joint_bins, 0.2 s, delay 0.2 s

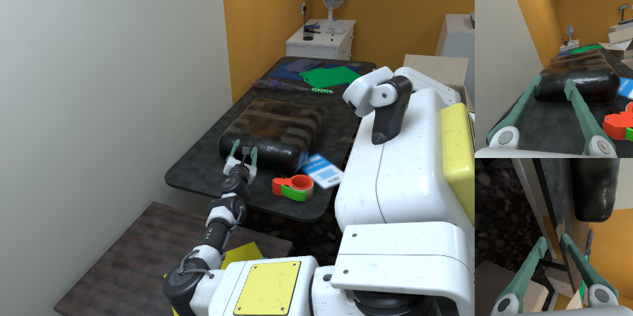R joints -30 22 63 107 -32 16 -42, 237 -742 14, 87 -18 -47, 46 -10 88, 32. L joints 102 7 -92 89 7 -9 -140, 603 -280 189, 29 -95 -4, -86 -24 -45, 50. Torso joints 296. Camera 159 619 851, 39 -72 -57, -90 -42 -8

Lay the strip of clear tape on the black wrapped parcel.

133 133 124 126 129 123 128 66 128 128 128 128 128 128 128 103 128
